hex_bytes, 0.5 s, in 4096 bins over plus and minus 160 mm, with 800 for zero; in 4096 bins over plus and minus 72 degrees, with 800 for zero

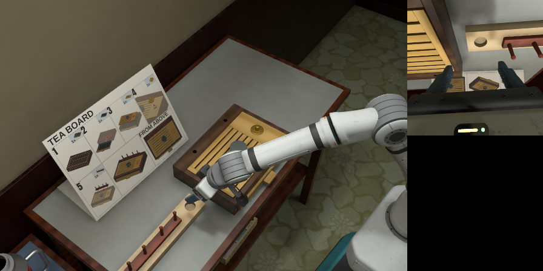R -24 1100 732, -41 86 30, -58 1 -81, 83. Base. Camera 1224, -1 76 65, 100 1 0

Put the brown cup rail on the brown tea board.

7DEDE683181A7D682311B800800800
